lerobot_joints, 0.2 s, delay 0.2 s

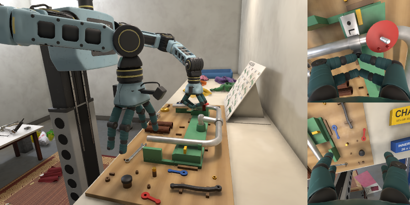R joints 80 83 -92 115 -96 80 -42, 397 -376 164, -1 0 -100, -26 -96 0, 112, tips 19 -66 131, 19 66 131, -19 66 131, -19 -66 131. L joints 77 37 -103 89 -98 68 38, 484 150 67, -1 -3 -100, 96 -27 0, 4, tips 19 9 110, 19 -11 109, -19 -6 108, -19 8 108. Torso joints 748. Base. Camera 585 -776 364, -31 91 -26, 95 30 -6
{"right_j1.pos": 80.2, "right_j2.pos": 83.1, "right_j3.pos": -92.2, "right_j4.pos": 115.4, "right_j5.pos": -96.5, "right_j6.pos": 80.2, "right_j7.pos": -41.7, "right_grip.pos": 100, "right_thumb_x.pos": 18.6, "right_thumb_y.pos": -65.9, "right_thumb_z.pos": 131.1, "right_index_x.pos": 18.6, "right_index_y.pos": 65.9, "right_index_z.pos": 131.1, "right_middle_x.pos": -18.6, "right_middle_y.pos": 65.7, "right_middle_z.pos": 131.2, "right_ring_x.pos": -18.6, "right_ring_y.pos": -65.7, "right_ring_z.pos": 131.2, "left_j1.pos": 77.1, "left_j2.pos": 37.2, "left_j3.pos": -102.9, "left_j4.pos": 88.5, "left_j5.pos": -98.4, "left_j6.pos": 67.8, "left_j7.pos": 38.0, "left_grip.pos": 3, "left_thumb_x.pos": 18.6, "left_thumb_y.pos": 9.0, "left_thumb_z.pos": 109.8, "left_index_x.pos": 18.6, "left_index_y.pos": -11.0, "left_index_z.pos": 109.5, "left_middle_x.pos": -18.6, "left_middle_y.pos": -6.1, "left_middle_z.pos": 108.0, "left_ring_x.pos": -18.6, "left_ring_y.pos": 7.5, "left_ring_z.pos": 108.2, "t1.pos": 748.2, "forward.pos": 0.0, "left.pos": 0.0, "turn_left.pos": 0.0}

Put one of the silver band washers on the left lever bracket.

{"right_j1.pos": 80.2, "right_j2.pos": 83.1, "right_j3.pos": -92.2, "right_j4.pos": 115.5, "right_j5.pos": -96.5, "right_j6.pos": 80.2, "right_j7.pos": -41.7, "right_grip.pos": 100, "right_thumb_x.pos": 18.6, "right_thumb_y.pos": -65.8, "right_thumb_z.pos": 131.2, "right_index_x.pos": 18.6, "right_index_y.pos": 65.7, "right_index_z.pos": 131.2, "right_middle_x.pos": -18.6, "right_middle_y.pos": 65.7, "right_middle_z.pos": 131.2, "right_ring_x.pos": -18.6, "right_ring_y.pos": -65.7, "right_ring_z.pos": 131.2, "left_j1.pos": 77.1, "left_j2.pos": 37.2, "left_j3.pos": -102.9, "left_j4.pos": 88.5, "left_j5.pos": -98.4, "left_j6.pos": 67.8, "left_j7.pos": 38.0, "left_grip.pos": 13, "left_thumb_x.pos": 18.6, "left_thumb_y.pos": 15.4, "left_thumb_z.pos": 109.5, "left_index_x.pos": 18.6, "left_index_y.pos": -14.7, "left_index_z.pos": 109.6, "left_middle_x.pos": -18.6, "left_middle_y.pos": -13.7, "left_middle_z.pos": 109.0, "left_ring_x.pos": -18.6, "left_ring_y.pos": 14.2, "left_ring_z.pos": 108.3, "t1.pos": 748.2, "forward.pos": 0.1, "left.pos": 0.0, "turn_left.pos": 0.0}
